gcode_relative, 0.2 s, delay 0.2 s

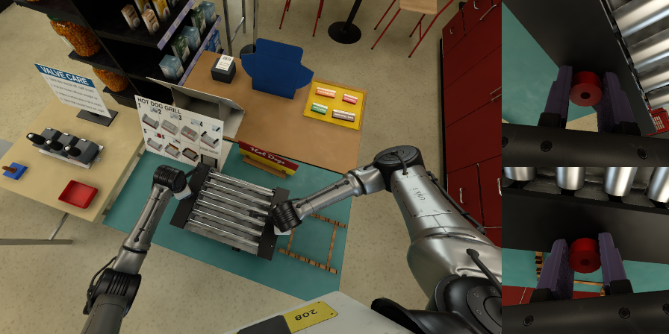R 249 -140 173, 0 0 -100, 96 -29 0, 28. L 474 177 173, 0 0 -100, -97 -24 0, 28. Base. Head -17 69. Camera 213 -17 942, 34 -11 -93, -29 -96 0

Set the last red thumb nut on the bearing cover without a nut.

T1 G91 G1 X0.0 Y0.1 Z0.0 A-0.3 B0.1 C-23.0 S0.3
T2 G91 G1 X0.0 Y0.0 Z0.0 A0.0 B0.0 C-23.1 S0.1
